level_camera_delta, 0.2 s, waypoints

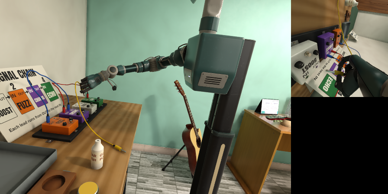R -364 245 919, -88 48 2, 2 8 -100, 1, tips 17 35 106, 23 57 108, 6 45 63, -10 43 56, -22 42 51. Base. Camera 399, 3 26 97, 99 -12 0

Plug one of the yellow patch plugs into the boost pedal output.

R474514498493507509499t505514493i498488492m500499500r500500500l500500500 B500500500
